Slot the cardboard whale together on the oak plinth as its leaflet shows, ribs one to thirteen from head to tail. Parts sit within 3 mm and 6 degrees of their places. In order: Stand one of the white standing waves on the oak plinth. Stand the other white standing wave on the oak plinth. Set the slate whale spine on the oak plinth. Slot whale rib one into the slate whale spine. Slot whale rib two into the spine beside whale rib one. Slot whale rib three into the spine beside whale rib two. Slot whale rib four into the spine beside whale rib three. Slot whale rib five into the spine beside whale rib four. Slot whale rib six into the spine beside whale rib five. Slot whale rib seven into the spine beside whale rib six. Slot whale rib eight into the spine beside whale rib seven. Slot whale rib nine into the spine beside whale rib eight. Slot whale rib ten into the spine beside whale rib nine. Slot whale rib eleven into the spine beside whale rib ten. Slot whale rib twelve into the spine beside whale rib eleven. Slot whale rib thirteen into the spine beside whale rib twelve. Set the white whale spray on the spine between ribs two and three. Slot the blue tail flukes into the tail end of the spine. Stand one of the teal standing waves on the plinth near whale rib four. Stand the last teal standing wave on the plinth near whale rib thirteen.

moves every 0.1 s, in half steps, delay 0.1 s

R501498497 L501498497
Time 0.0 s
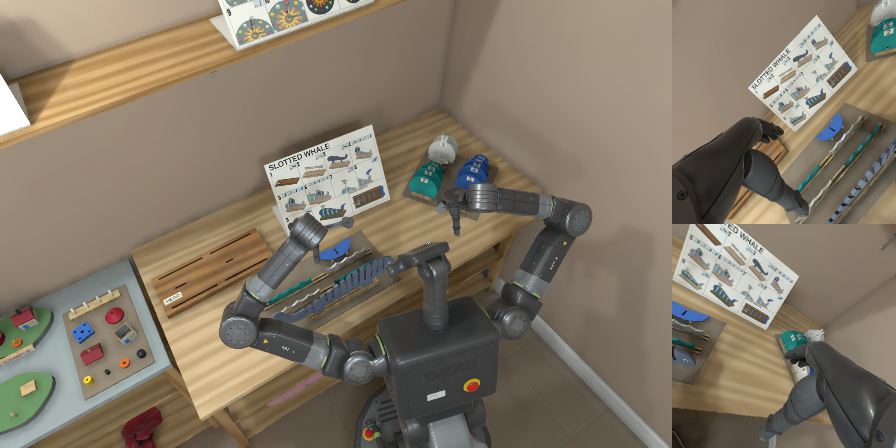C552 R571773461500600499474501597096t515488623i521606624m504606625r487607622l472604602e648758446 L470768436500600500526500404096t515512623i521394624m504394625r487393622l472396602e427767374

hold
Li501500500r500511501l500502501
Li502500500m501500500r500542494l502524507
Li502500500m502500500r502564467l506554496
Lr503551448l507561468
Ll504538454
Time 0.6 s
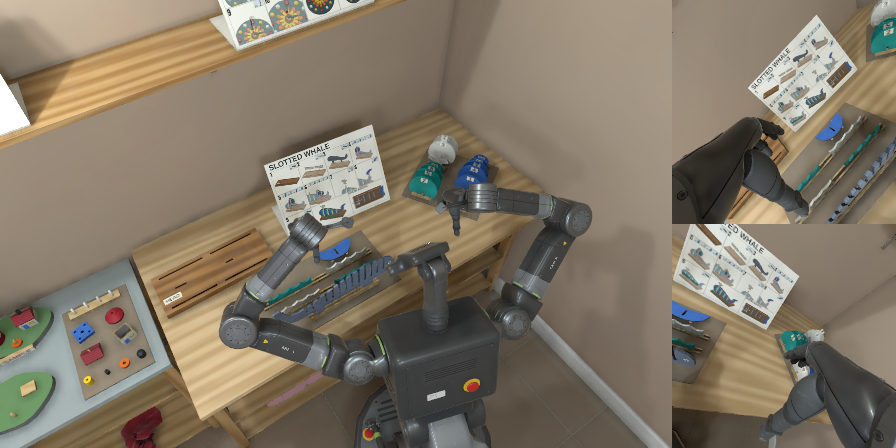C552 R571773461500600499474501597096t515488623i521606624m504606625r487607622l472604602e648758446 L470768436500600500526500404096t515512623i523395624m505394625r488450603l476437606e427767374

Ll502511463
Ll500500484
Lr500500495l501500494
R501494497 L503494497l500500498
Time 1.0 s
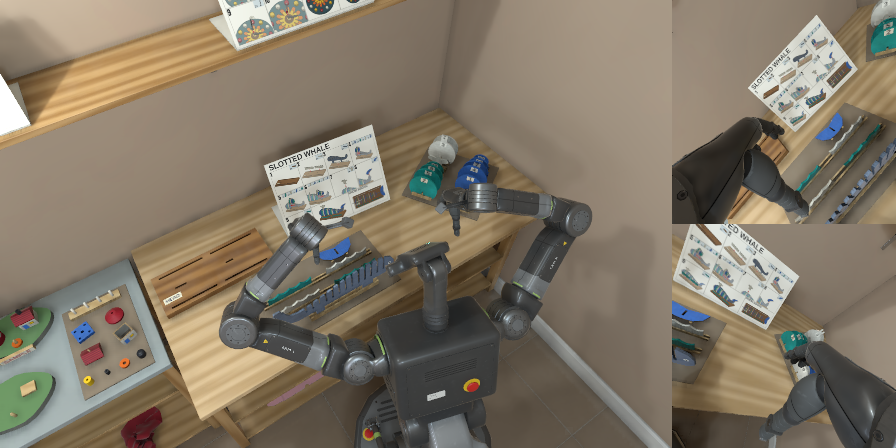C552 R571773461500600499474501597096t515488623i521606624m504606625r487607622l472604602e648758446 L470768436500600500526500404096t515512623i523394624m506394625r490460570l479461561e427767374

R502484495e496496506 L502484495r500499497e499494509
R504472494503500501500e495488508 L504472494503500501500e501486513
R504462494e496478506 L504460494e502474510
R502456495e496468501 L504454494e504466505
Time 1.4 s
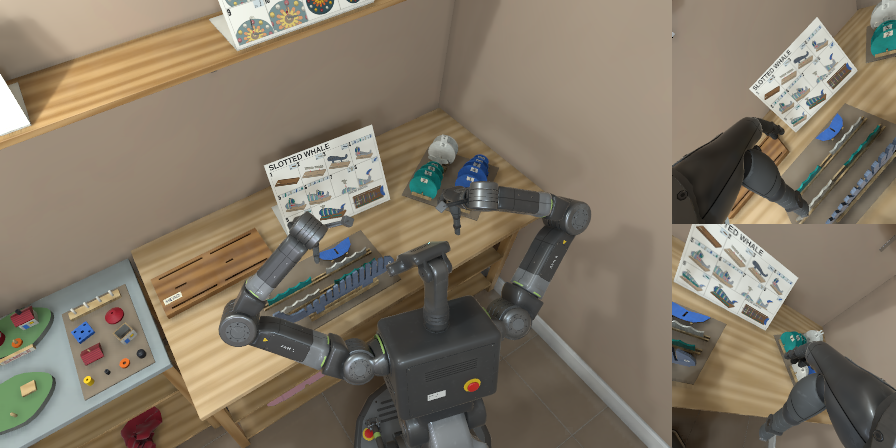C552 R571769461500600500474500597096t515488623i521606624m504606625r487607622l472604602e648755447 L470764436500600501526501404096t515512623i523394624m506394625r490460567l479461560e427764376

R502446495e493460498 L502446495e506458504
R501438497e492456497 L500440496500500500500e508454505
R501446497e494458496 L501444497e507456502
R501450497e497458493 L502448499e507454497
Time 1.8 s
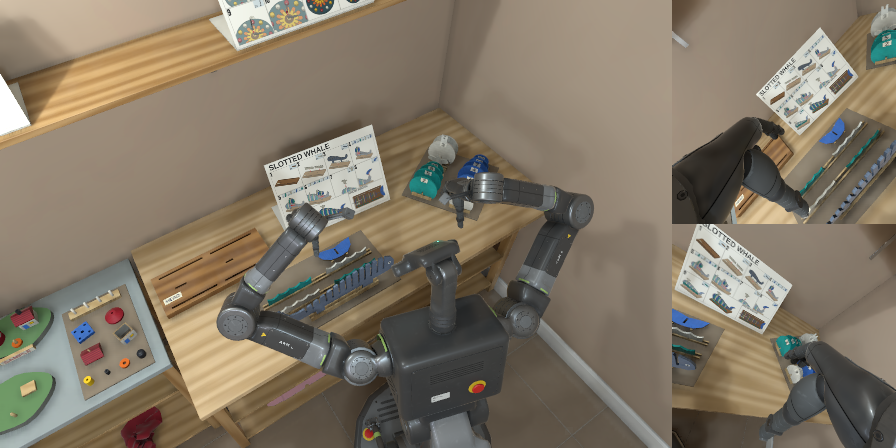C552 R571758460499600500474499597096t515488623i521606624m504606625r487607622l472604602e646747446 L470754435500600501526501404096t515512623i523394624m506394625r490459567l479461560e428755376

R502452499e499460492 L502452499e507456495
R502454499e499462492 L502456499e505460496
R502458499e500464494 L500458500e504462494
R502456499e499462492 L500456500e504460494
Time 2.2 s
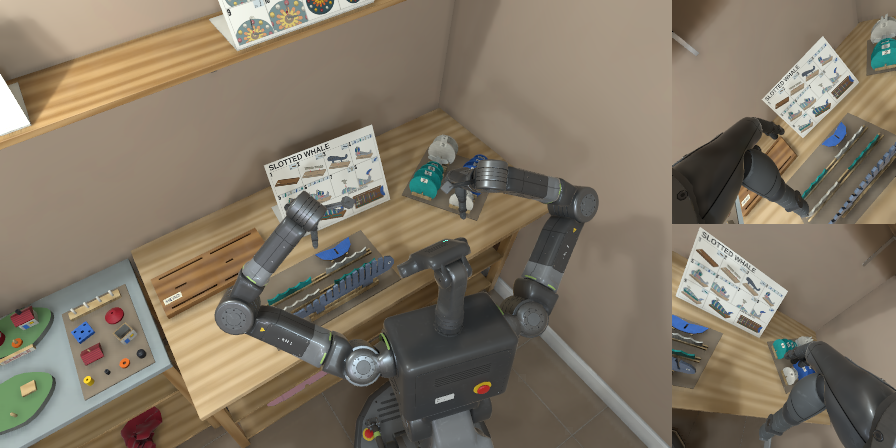C552 R571749460500600500474500597096t515488623i521606624m504606625r487607622l472604602e646739445 L470745435500600501526501404096t515512623i523394624m506394625r490459567l479461560e429747375

R502456499e499460492 L502454499e504458494
R501454497e499460492 L502454499e505458496
R499456498e499460492 L502456499e505458496
R500454500e497460493 L502454499e506458498
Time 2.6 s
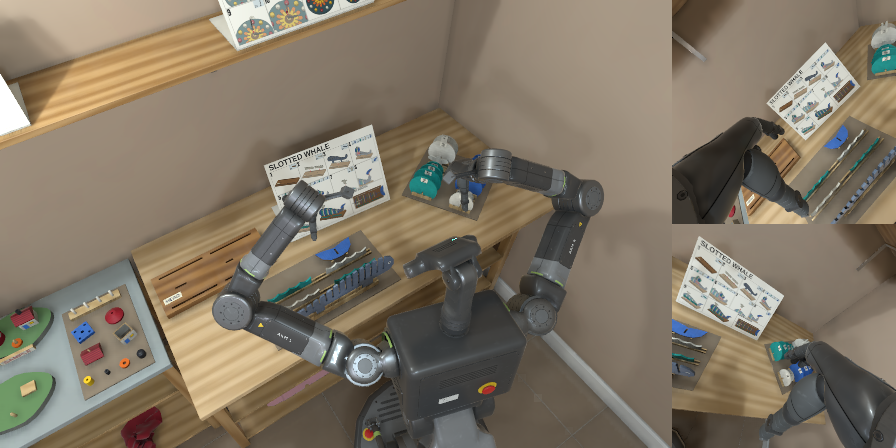C552 R571740460500600500474500597096t515488623i521606624m504606625r487607622l472604602e646731443 L470736435500600501526501404096t515512623i523394624m506394625r490459567l479461560e431738374

R501454502e498460494 L502452499e506458498
R502452499e498458494 L500450500e506456498
R502450499e498458494 L500450500e506456498
R502452499e498458494 L502452499e506456498
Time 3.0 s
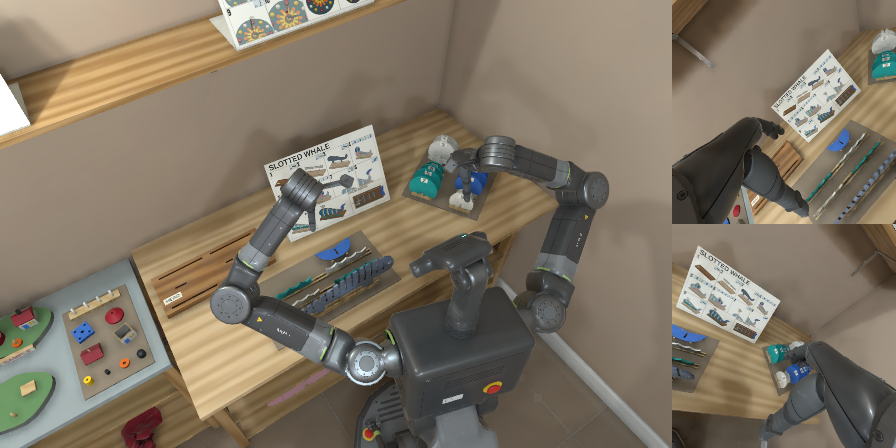C552 R571733460500600500474500597096t515488623i521606624m504606625r487607622l472604602e645725442 L470728436500600501526501404096t515512623i523394624m506394625r490459567l479461560e432732374

R500450500e496458495 L502450499e506456500
R500454500e497462497 L502454499e506460500
R500456500e495464498 L500456500e505462502
R503458501e494466500 L500458500498500501500e506464504
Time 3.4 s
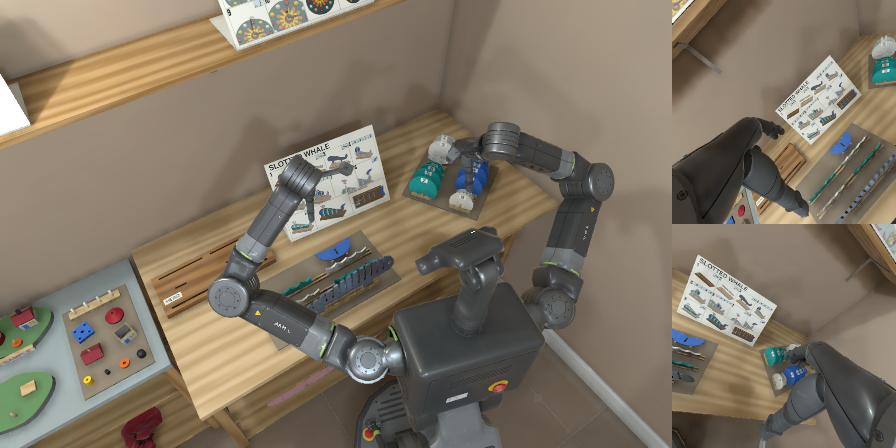C552 R571722460500600500474500597096t515488623i521606624m504606625r487607622l472604602e644715441 L470718436500600501526501404096t515512623i523394624m506394625r490459567l479461560e433722374

R502456499e494466500 L501456502e507464506
R500460500e493470503 L503460501e505468509
R500466500498500501500e495472504 L503466501e502472506
R501476502e495482504 L502476499e500482504
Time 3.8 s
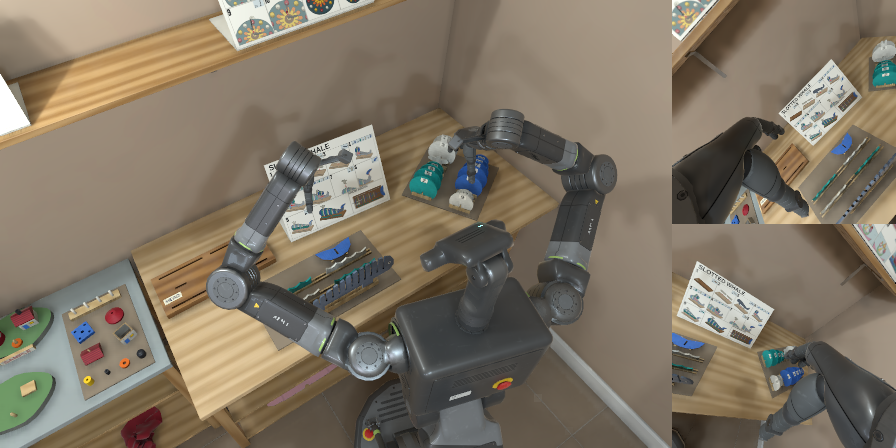C552 R571714461500600500474500597096t515488623i521606624m504606625r487607622l472604602e643709442 L470710436500600500526500403096t515512623i523394624m506394625r490459567l479461560e434715376

R503488501e494496507 L500488500e503492507
Re494504507 Le503506507
hold
hold
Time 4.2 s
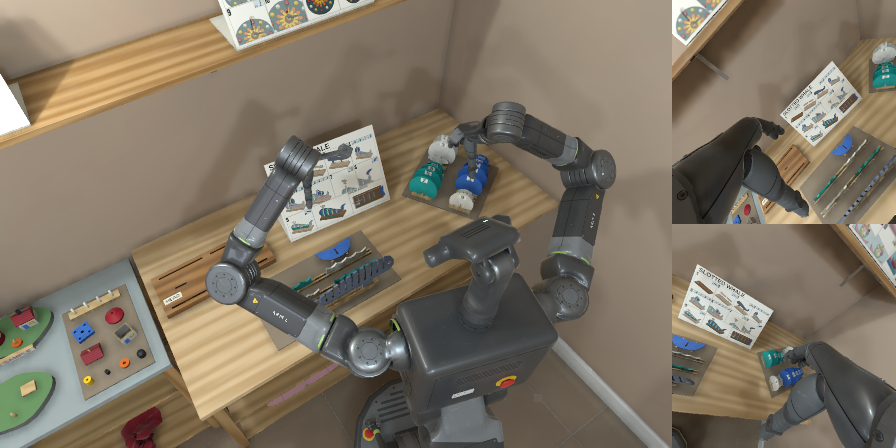C552 R571713461499600499474501597096t515488623i521606624m504606625r487607622l472604602e642709442 L470708437500600500526500404096t515512623i523394624m506394625r490459567l479461560e434715377

hold
L500506496t500497501i501506501m500503500
L498518494500498500500t500491501i501512501m500509500e490502480
L495540493499496503500t500488501i500514501m500512500e482506464
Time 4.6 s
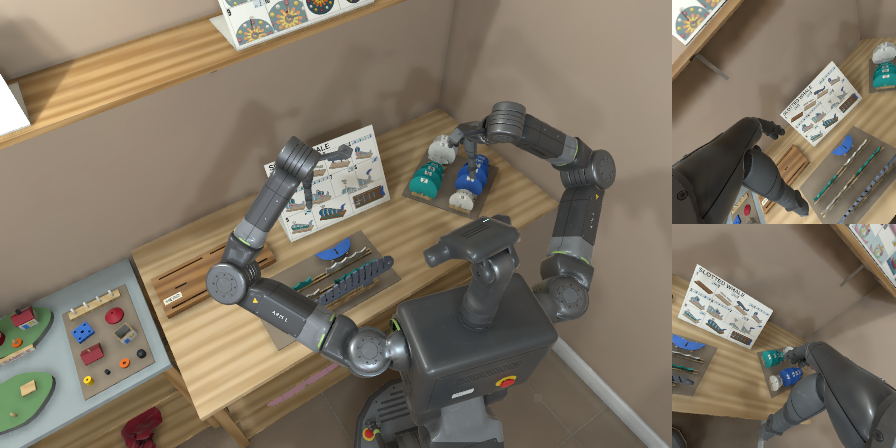C552 R571713461499600499474500597096t515488623i521606624m504606625r487607622l472604602e642709442 L470710436500600500527500404095t515509624i524401625m506397625r490459567l479461560e433715375

L495554491500496504500t500488500i500512500m500512500e479502450
L491576488500494506500t500489500i500511500m500512500e475510441
L489588487500494506500t500487500i500511500m500512500e474524444
L488596485500492506500t500486500i500512500m500512500e476540455
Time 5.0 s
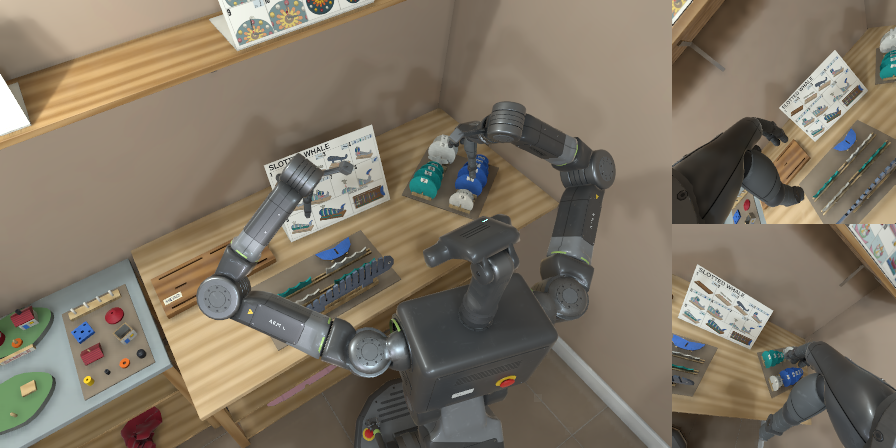C552 R571712461499600499474500597096t515488623i521606624m504606625r487607622l472604602e642709442 L468724435496600500530501405063t515493624i524417626m506413625r490459567l479461560e429717365

L489598487500492506500t500488500i500512500m500512500e482542464
L489600487500492506500t500490500i500512500m500512500e484542463
L489598489500494506500t500491500i500512500m500512500e486538465
L489596487498494507500t500491500i500506500m500511500
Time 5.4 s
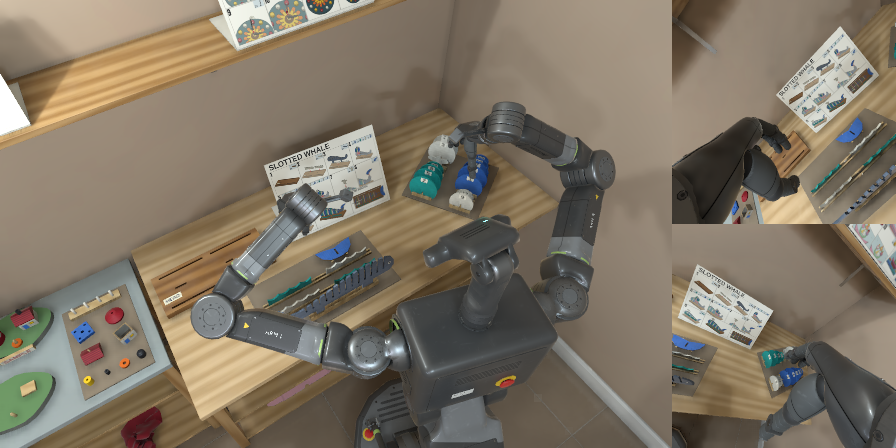C552 R571712461499600499474500597096t515488623i521606624m504606625r487607622l472604602e642709442 L465742433492600499535502406038t515481624i524430626m506427625r490459567l479461560e426724360

L489598487498492507500t500491500i500505500m500505500
L489598487498492507500t500497500m500504500
L489598489500492506500t500496500
L489598489501494508500t500497499i500503499m500503499r500500499l500500499
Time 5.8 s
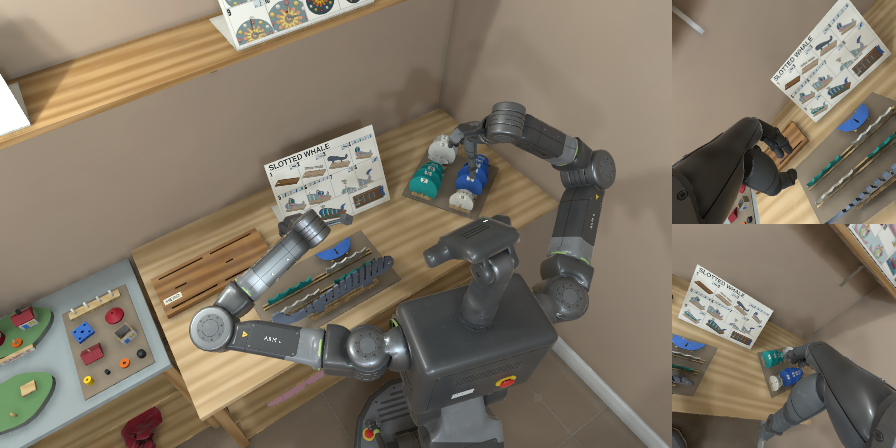C552 R571712461499600499474500597096t515488623i521606624m504606625r487607622l472604602e642709442 L462764430487599498540503408022t515473624i524436626m506435625r490459567l479461560e424733353

L489600487499494509500t500498500i500500499m500501500l501500500
L489598487498494507500i500499500
L489598487498492507500
L489598489500492506500
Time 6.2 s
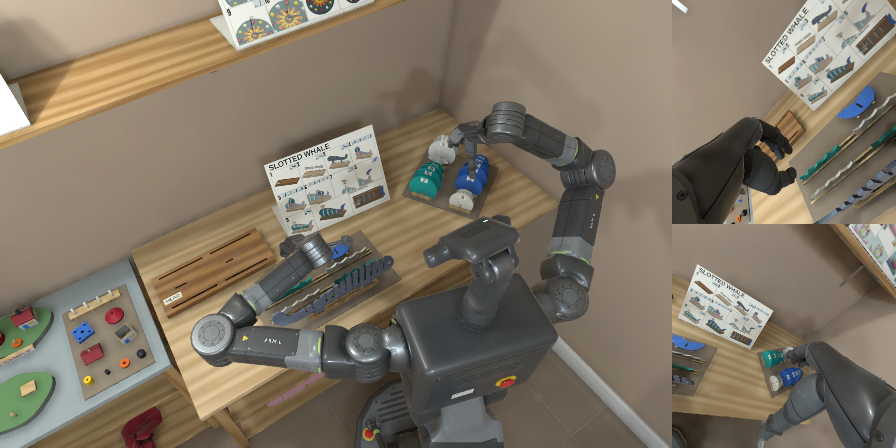C552 R571712461499600499474500597096t515488623i521606624m504606625r487607622l472604602e642708442 L459784428482598496544505410019t515471624i524436625m506436625r490459566l479461560e424739350

L489598489498492507500
L489598489498492507500
L489598489498494507500
L489598489500494506500e506530510
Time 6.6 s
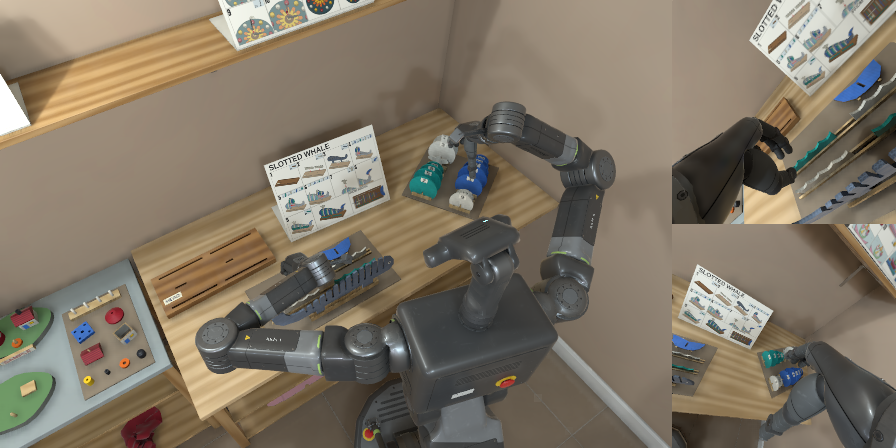C552 R571712461499600499474500597096t515488623i521606624m504606625r487607622l472604602e642708442 L457804426478597494548506412020t515471624i524436626m506436625r490459566l479461560e424746351

L492596490500494506500e505530513
L493580492e508526514
L496560495500498504500
L499536496499498503500
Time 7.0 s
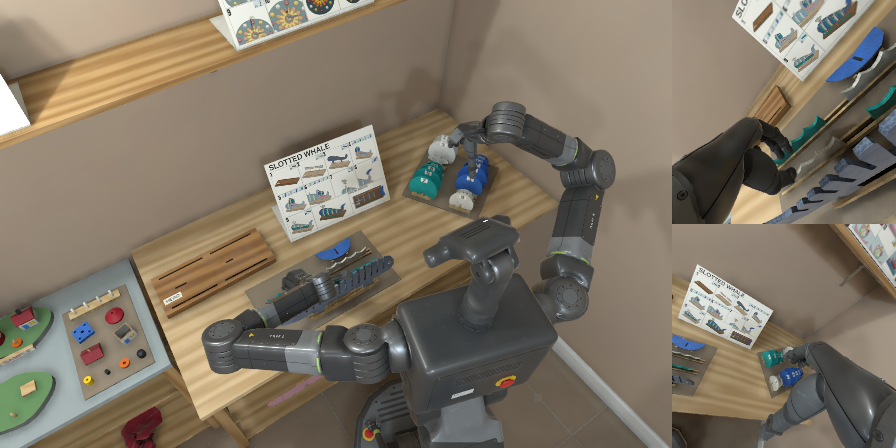C552 R571712461499600499474500597096t515488623i521606624m504606625r487607622l472604602e642708442 L455821424475597493550507414020t515471624i524436626m506436625r490459566l479461560e425751353

L501520497
L502506499
hold
L502498499
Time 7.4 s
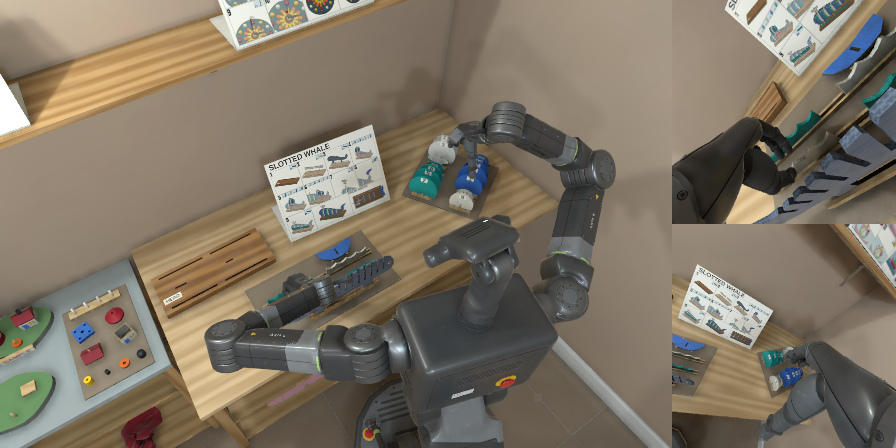C552 R571712461499600499474500597096t515488623i521606624m504606625r487607622l472604602e642708442 L455823424474596493551507414020t515471624i524436626m506436625r490459566l479461560e426752354

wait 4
L502496499
hold
hold
hold
L503520501503500501500t500495500i500505500m500505500
L501540502
L502542499t500495500i500506500m500505500
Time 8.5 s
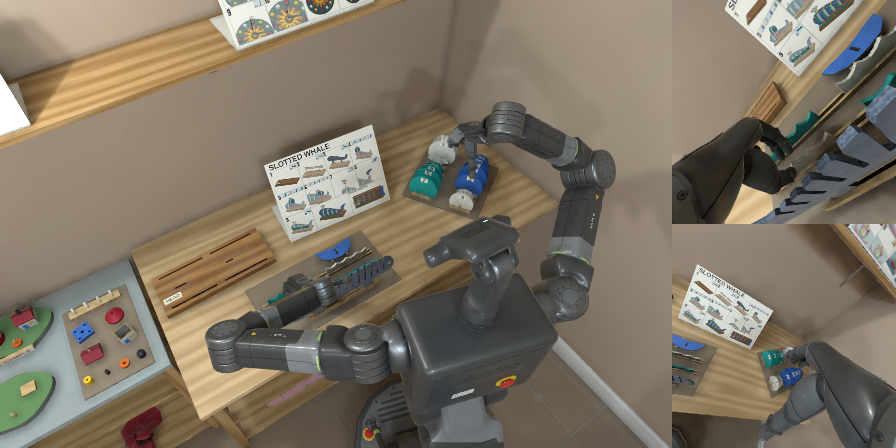C552 R571712461499600499474500597096t515488623i521606624m504606625r487607622l472604602e642708442 L455826424474596494551508414015t515468625i524438626m506439626r490459566l479461560e426753354

L500526500501500502500t500495500i500506500m500505500
Lt500495500i500506500m501505500
Lt500495500i500506500m500505500
Lt499500500i500502500m500506500
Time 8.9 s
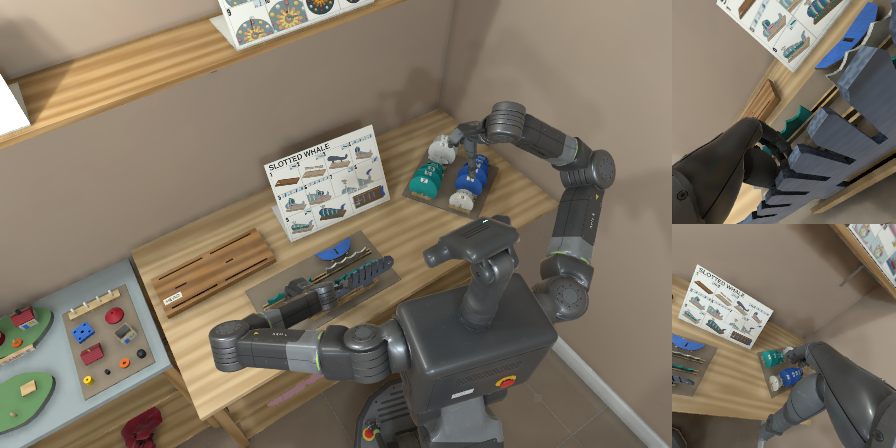C552 R571712461499600499474500597096t515488623i521606624m504606625r487607622l472604602e642708442 L455831425473596494551509414003t515463625i524445626m506445626r490459566l479461560e427756356

Lt500494497i499504498m500503498l500500499
Lt501487495i498506497m500504497r500500497l500500498
Lt502481493i498507497m499505496l500500497
L500490500t502483494r500500497
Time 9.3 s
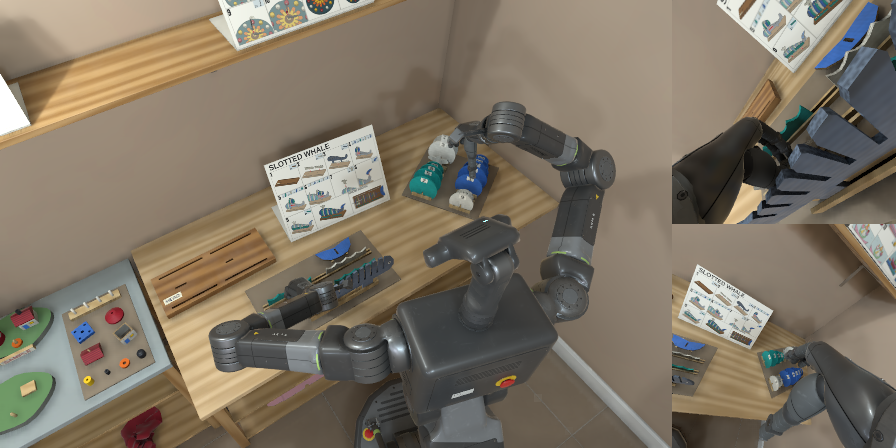C552 R571712461499600499474500597096t515488623i521606624m504606625r487607622l472604602e642708442 L455831425473596494551509414001t515462624i524446626m506446625r490459564l479461558e427756356

L500476500i498508497m499507497r500500497l501500497
L496450501t502485495
L486430503r500500497l501499498
L454422513501498502500r500500497l500500498
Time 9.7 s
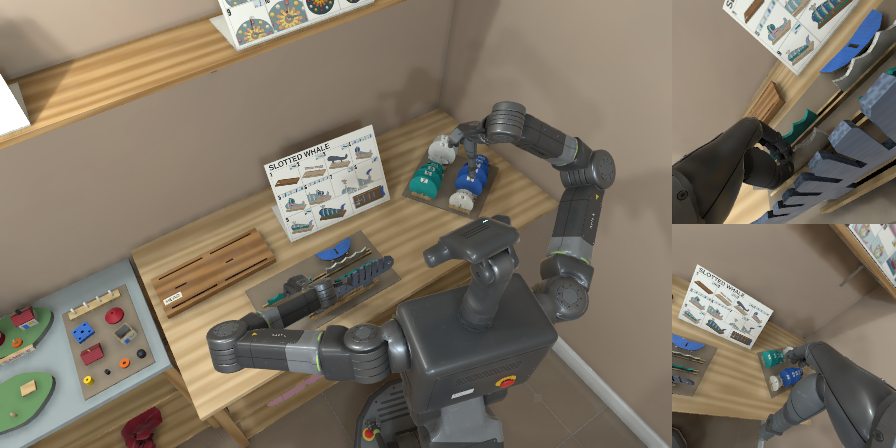C552 R571712461499600499474500597096t515488623i521606624m504606625r487607622l472604602e642708442 L454823425473596494551509414001t515462624i524446626m506446625r491460561l480461555e426753353

L418428525501496504500
L390446536500492506500m500507496r499499497l500500498
L378468538501492508500e495472481
L372484541501492508500
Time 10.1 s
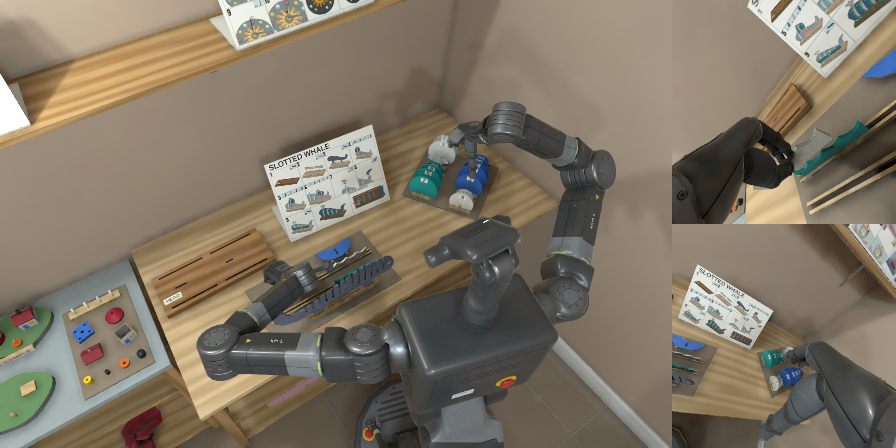C552 R571712461499600500474500597096t515488623i521606624m504606625r487607622l472604602e642708442 L434812431470595493554511416001t515462624i524446626m506446625r490459557l479460552e424746348

L370488541503492507500r500499499l500499499
L378492538502492506500
L389494534503494507500
L416494526502496506500r500499499l500499499
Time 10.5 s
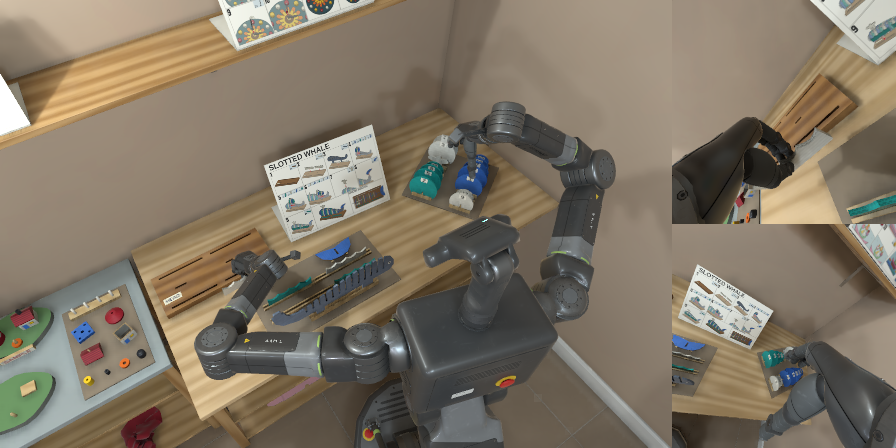C552 R571712461499600499474500597096t515488623i521606624m504606625r487607622l472604602e642708442 L412811438468594492557513419001t515462624i524446626m506446625r490458557l479460551e424745348

L445496519501498504500
L474496510501498504500
hold
hold
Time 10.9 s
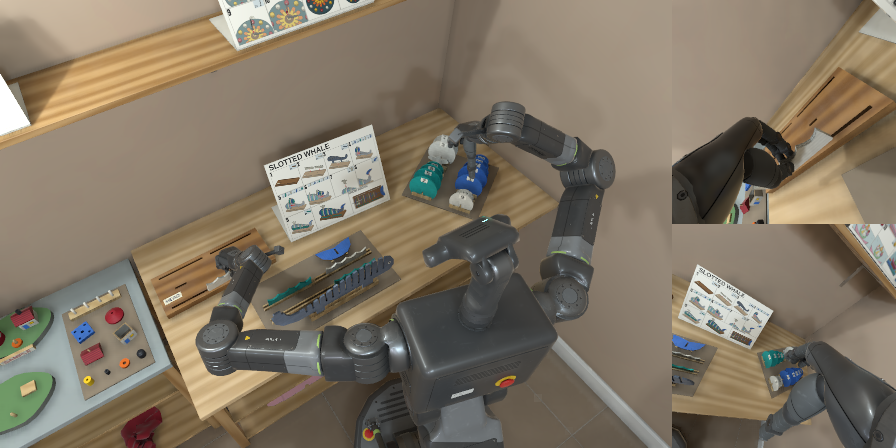C552 R571712461499600499474500597096t515488623i521606624m504606625r487607622l472604602e642708442 L401810442465593492559515420001t515462624i524446626m506446625r490458556l478459551e424745350

hold
hold
B500503499
B499512494
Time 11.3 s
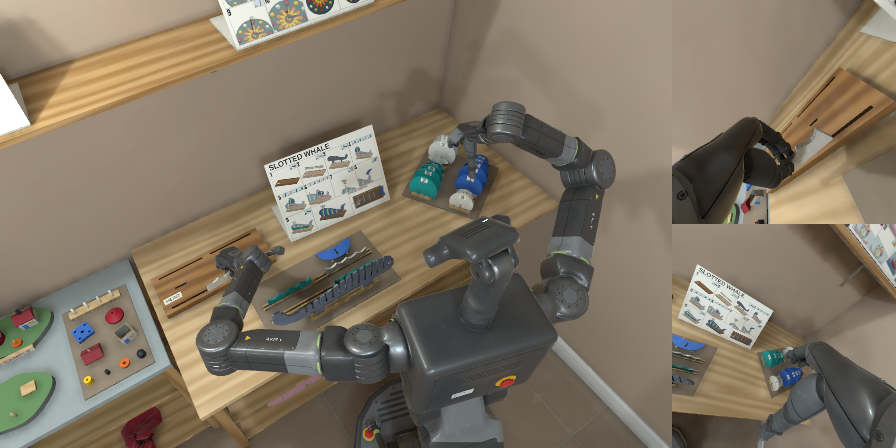C552 R571712461499600499474500597096t515488623i521606624m504606625r487607622l472604602e642708442 L401810442465593492559516420001t515462624i524446626m506446625r490458556l478459551e424745350

B498525488
B497538483
R486496492501500497500 B497547480
B496552478
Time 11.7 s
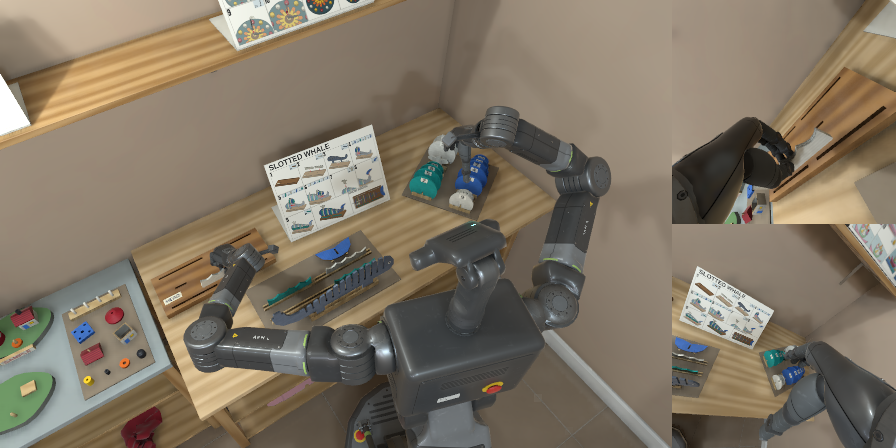C552 R562712456499600499478500598096t515488623i521606624m504606625r487607622l472604602e632708434 L392810444464593494555516418001t515462624i524446626m506446625r490458556l478459551e410745351

B496553477
B497549478
B498541481
B498531486
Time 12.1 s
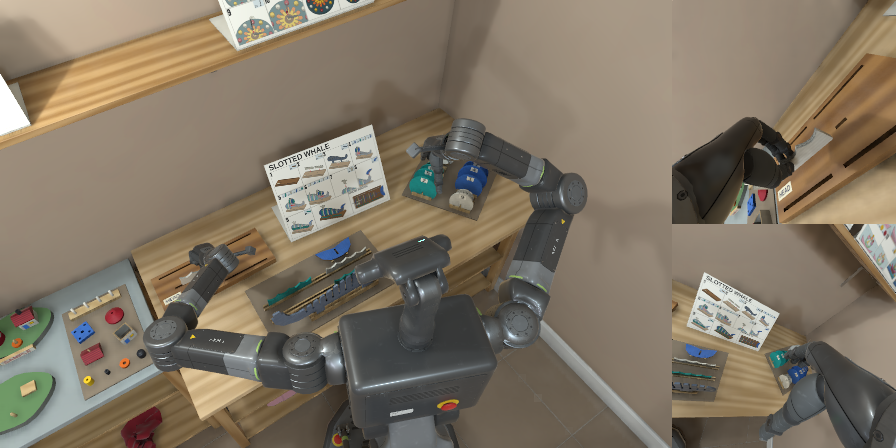C552 R548712448500600500485500599096t515488623i521606624m504606625r487607622l472604602e618708422 L378811448465593496550515415001t515462624i524446626m506446625r490458556l478459551e391745354

B499519491
hold
hold
hold
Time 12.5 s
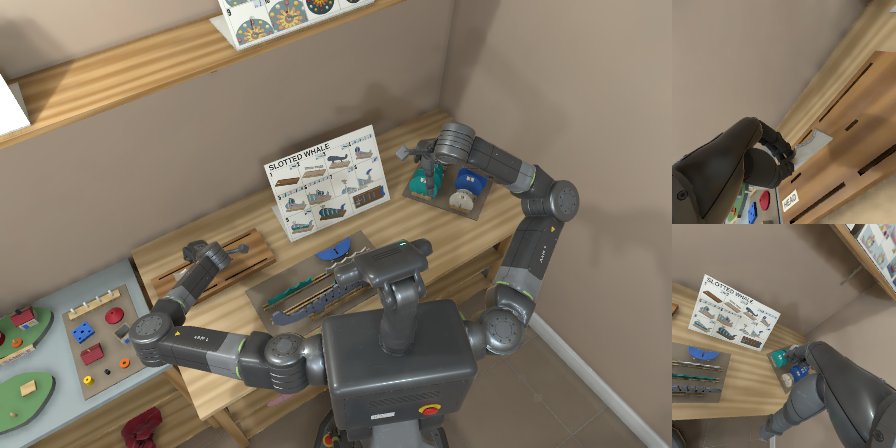C552 R545712447500600500486500599096t515488623i521606624m504606625r487607622l472604602e615709419 L375811449464593497548515414001t515462624i524446626m506446625r490458556l478459551e386745356

hold
hold
hold
hold
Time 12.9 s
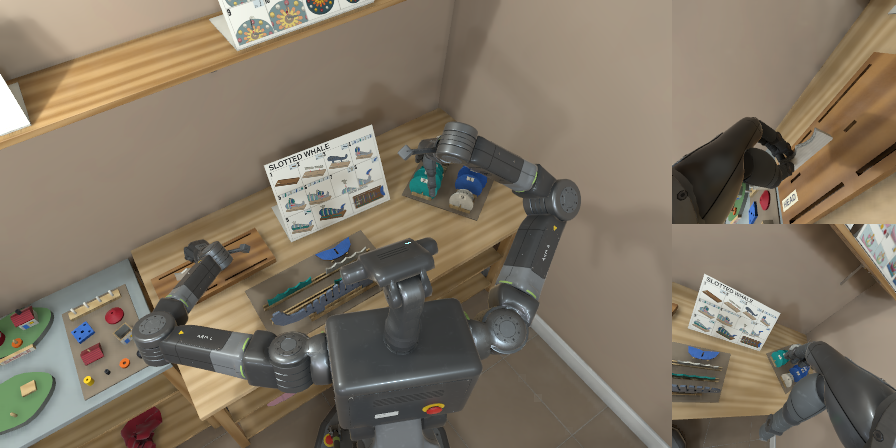C552 R545712447500600500486500599096t515488623i521606624m504606625r487607622l472604602e614708420 L375811449464593497548515414001t515462624i524446626m506446625r490458556l478459551e386745356

hold
hold
L486500508
L462504519501498502500
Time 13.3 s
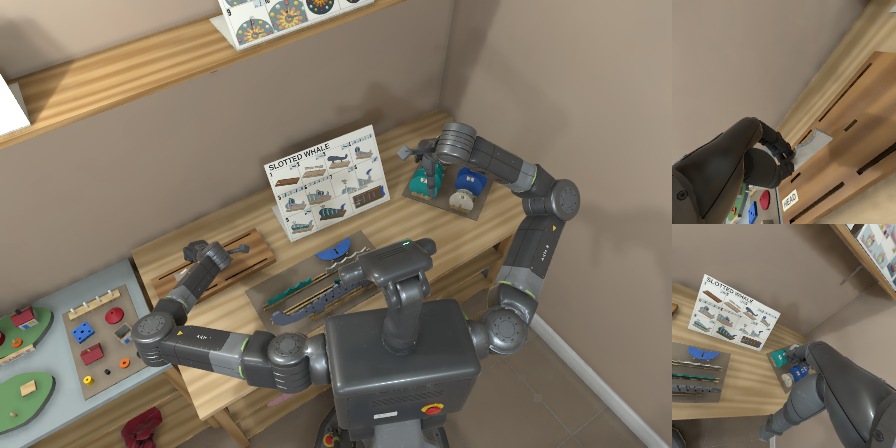C552 R546712447500600500486500599096t515488623i521606624m504606625r487607622l472604602e614708420 L374811450464593497548516414001t515462624i524446626m506446625r490458556l478459551e386746356

L429512534500494504500
L409518548500494506500
L403532550500494506500
L414540544502494506500
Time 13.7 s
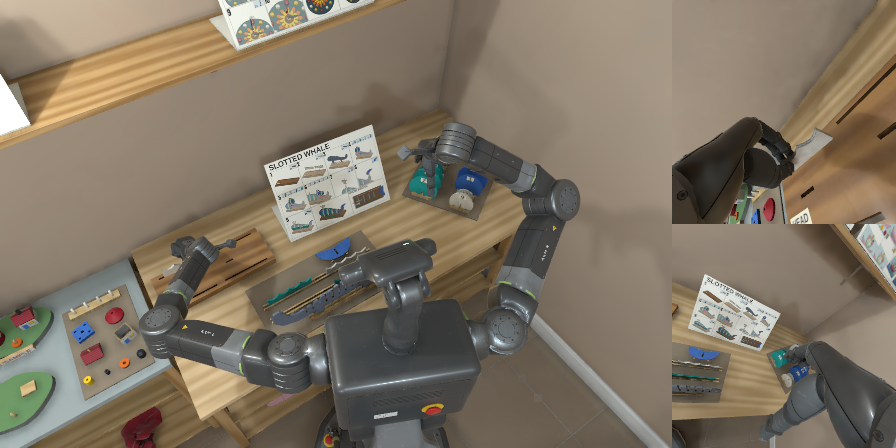C552 R545712447500600500486500599096t515488623i521606624m504606625r487607622l472604602e614708420 L358815458462592495551517416001t515462624i524446626m506446625r490458556l478459551e389749364

L448540526
L479528508
L499514498
L503502497501500502500
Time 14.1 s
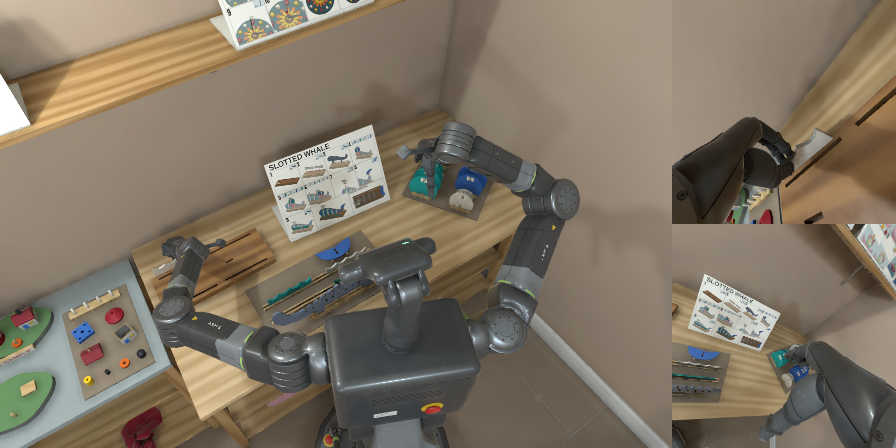C552 R546712448500600500486500599096t515488623i521606624m504606625r487607622l472604602e614708420 L351822461461592495552518417001t515462624i524446626m506446625r490458556l478459551e392753370

hold
hold
hold
L500500500
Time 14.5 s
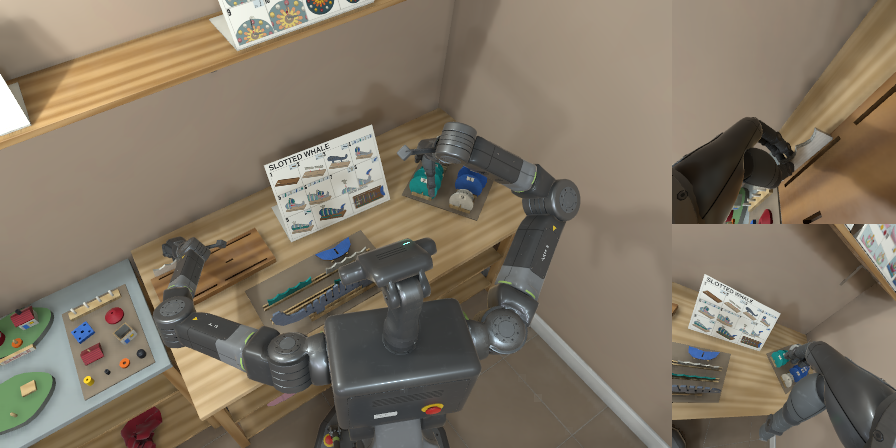C552 R546712447500600500486500599096t515488623i521606624m504606625r487607622l472604602e614708420 L351822461460592495552518417001t515462624i524446626m506446625r490458556l478459551e392753370

L500502500502502499500
L500506500503502497500
L499508498503502497500
L501508497502502499500
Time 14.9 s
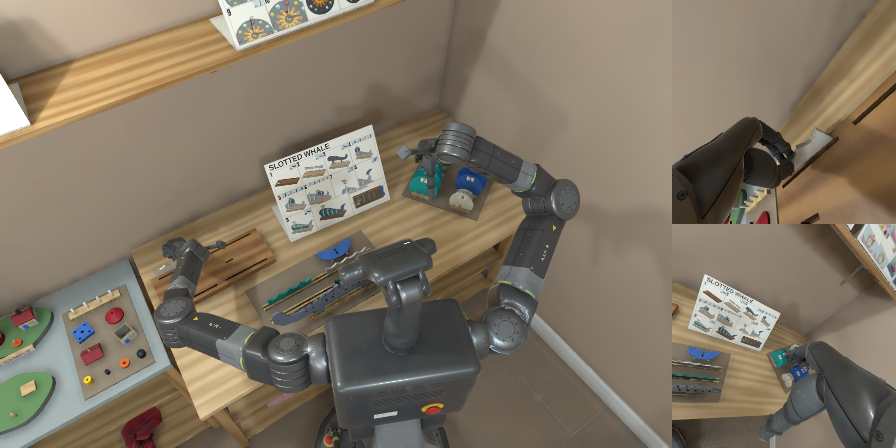C552 R546712447500600500486500599096t515488623i521606624m504606625r487607622l472604602e614708420 L351823462462592496552518416001t515462624i524446626m506446625r490458556l478459551e393754370

L502506499
L502502495500504500500
L501500491500506500500
L499498487500508500500
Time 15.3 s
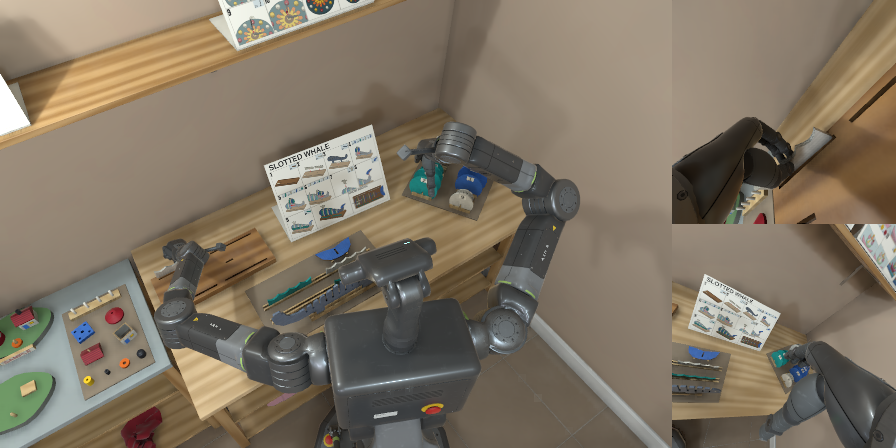C552 R546712448500600500486500599096t515488623i521606624m504606625r487607622l472604602e614708420 L350825461462592498549518415001t515462624i524446626m506446625r490458556l478459551e392754369

L500500489500508500500
L501500497499502498500
L503500503497498497500
L505500509496496495500e508496521
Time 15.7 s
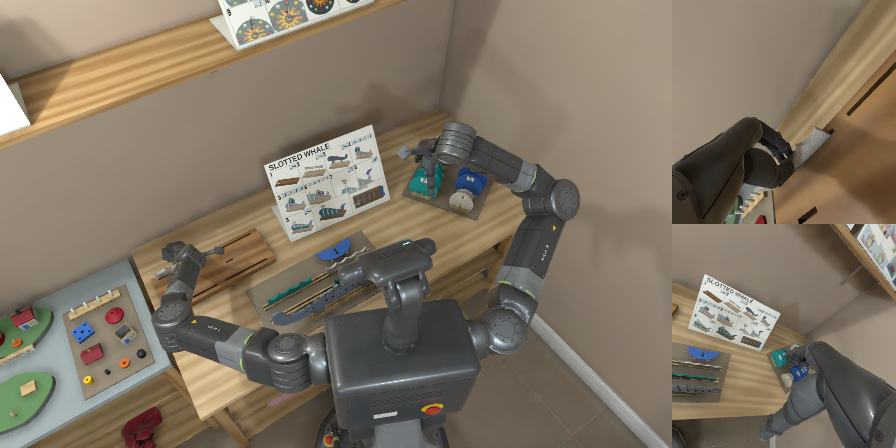C552 R545712447500600500486500599096t515488623i521606624m504606625r487607622l472604602e614708420 L350825460463593498548517414001t515462624i524445626m506446625r490458556l478459551e392754368

L505502509496496495500
L506502510497498493500
L505502507497498493500
L503504503499500492500
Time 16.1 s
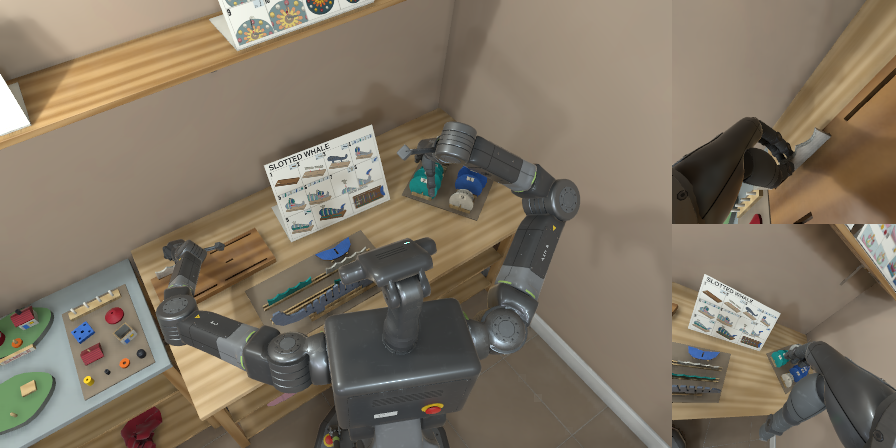C552 R546712448500600500486500599096t515488623i521606624m504606625r487607622l472604602e614708420 L351827462466594495550513414001t515462624i524446626m506446625r490458556l478459551e393754371

L500506500501500491500
L498508501499500492500
L498508501500500494500
L500508500500500494500
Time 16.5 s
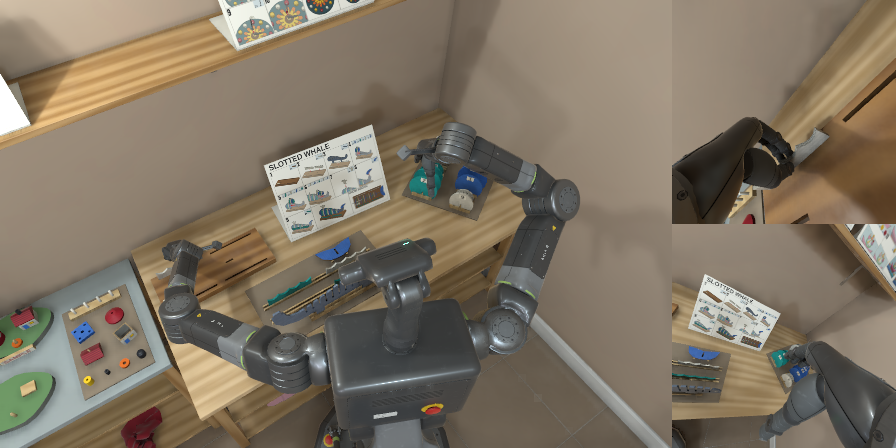C552 R545712447500600500486500599096t515488623i521606624m504606625r487607622l472604602e614708420 L351828462472596494551510414001t515462624i524446626m506446625r490458556l478459551e394754373

L499508498500500494500
hold
hold
hold
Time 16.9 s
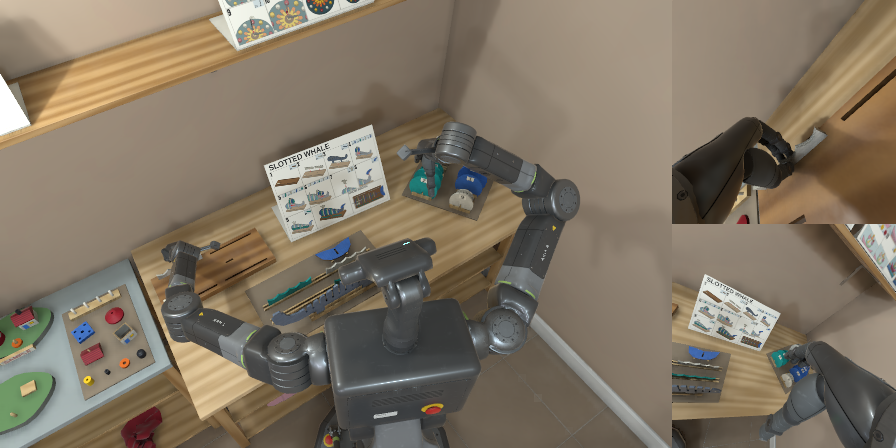C552 R545712447500600500486500599096t515488623i521606624m504606625r487607622l472604602e614708420 L350830462475597494551508414001t515462624i524446626m506446625r490458556l478459551e395755374

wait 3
L503494497
Lm500506497
hold
hold
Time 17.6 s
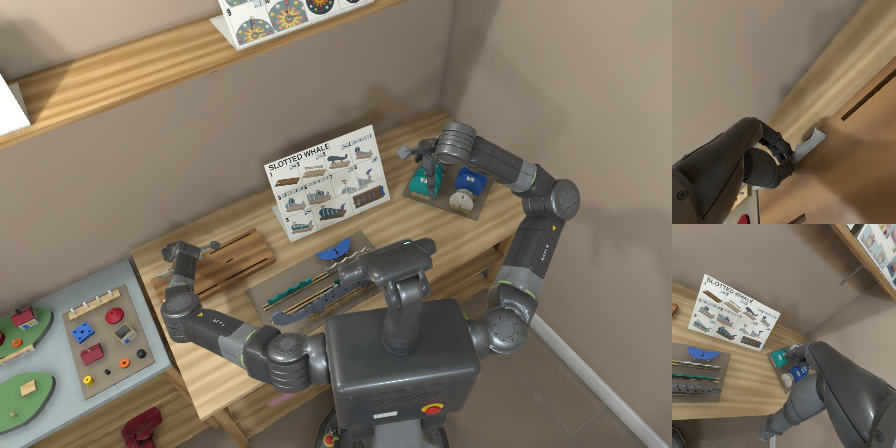C552 R546712447500600500486500599096t515488623i521606624m504606625r487607622l472604602e614708420 L351830462475597494551508414001t515462624i524446626m507446625r490458556l478459551e395755374

L502494499t501491497i499505498m499504498
L502490499t500498500i500501500m500501500
L502486499t500501500i500499500m500499500
L502482499t500501500i500498500m500499500
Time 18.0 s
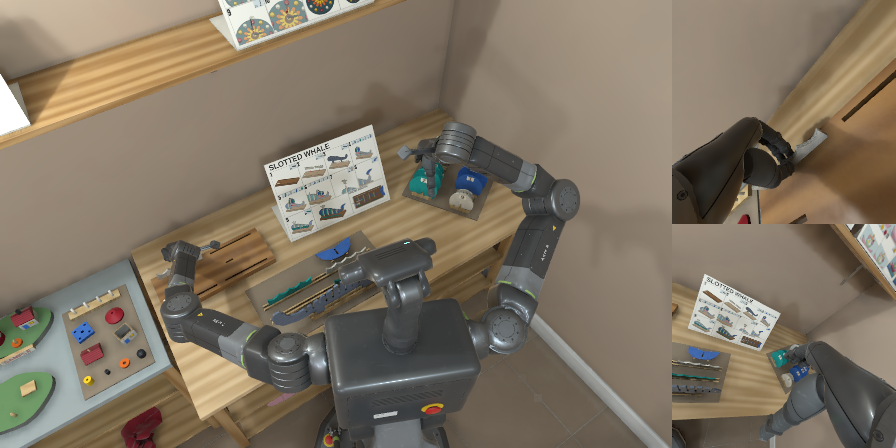C552 R546712447500600500486500599096t515488623i521606624m504606625r487607622l472604602e614708420 L351829462475597494551508414003t515463625i524445626m507445626r490458556l478459551e395755374

L504472499t500502499m500498499
L506460498t500502500i500497500m500497500
L516458498t500507500i500492500m500493500r500501502l500501501
L533466498t500506500r500501504l500501503
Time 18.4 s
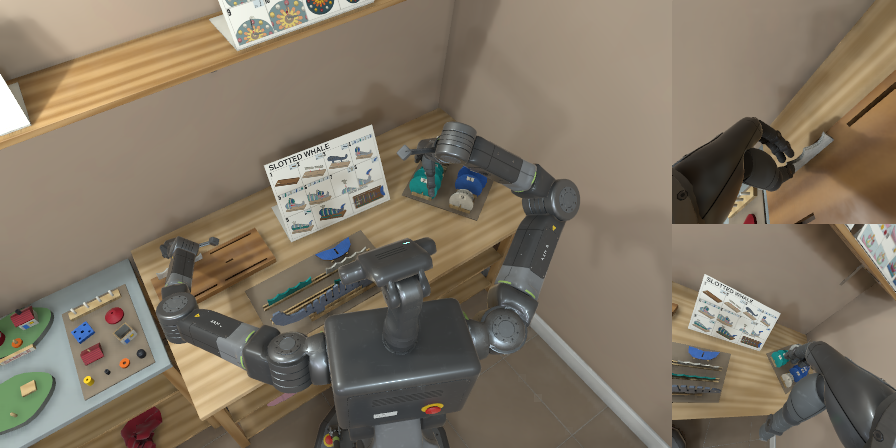C552 R546712447500600500486500599096t515488623i521606624m504606625r487607622l472604602e614708420 L351823462475597494551508414010t515466624i524441626m507441625r490458556l478459551e393752372

L573474500501500497500t500504500i500495500m500495500l501502507
L607478500502500495500r500501506e489484483
L633482500504500494500l500500503e492490486
L641486499504500494500r500501505l500500502e498494501
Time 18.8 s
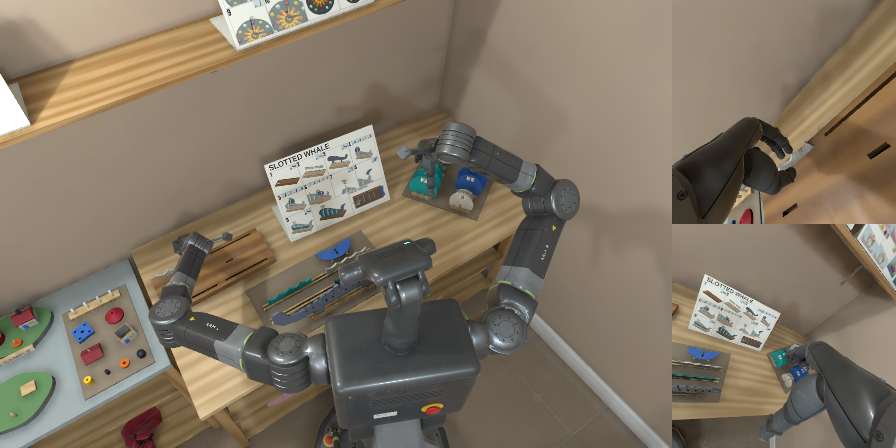C552 R546712447500600500486500599096t515488623i521606624m504606625r487607622l472604602e614708420 L370819463477597496551508414019t515470624i524436626m507436625r490460563l479461557e391749368

L648492501503500492500r500500502l500500502
L646494502502500493500r500500502
L646496502502500493500
L646496502503500492500
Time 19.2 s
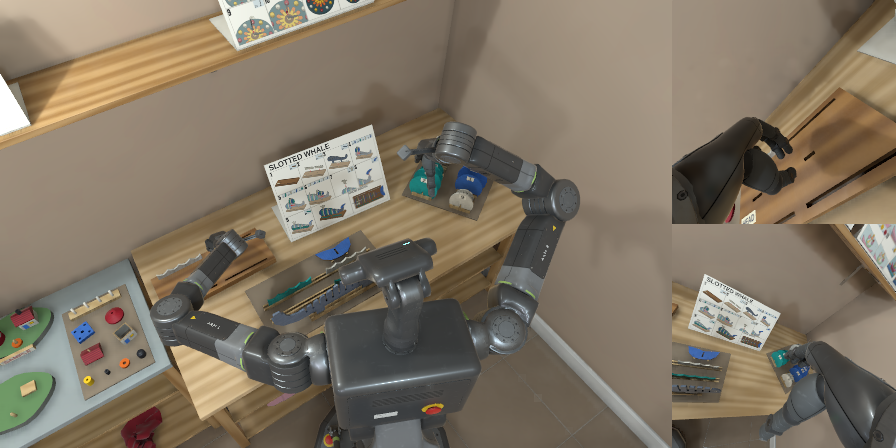C552 R546712447500600500486500599096t515488623i521606624m504606625r487607622l472604602e614708420 L395818463481598498551508415019t515470624i524436626m507436625r490460565l478461559e392750370

L646496500503502492500e525512542
L646496500504502494500e533512552
L646496502502500495500e543518561
L646498502502500493500e550524564
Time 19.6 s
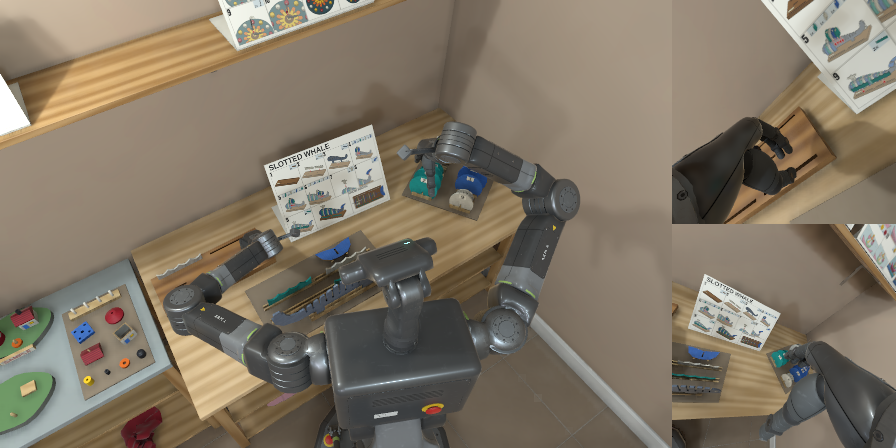C552 R546712447500600500486500599096t515488623i521606624m504606625r487607622l472604602e614708420 L423818464485599501551509415019t515470624i524436626m507436625r490460566l478461559e397753378

L644498500502500493500e555524565
L646498500504500494500e564524566
L644498500504500494500e572526565
L646498500504500494500e580526564
